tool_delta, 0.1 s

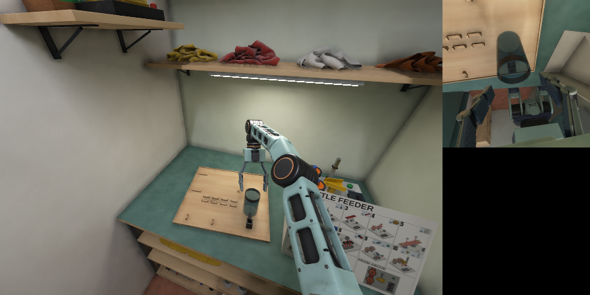R 150 577 522, -1 85 -53, 100 -1 -2, 94. Base. Camera 756, 0 56 83, 100 0 0

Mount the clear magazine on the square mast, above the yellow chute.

R502500503 B500500500
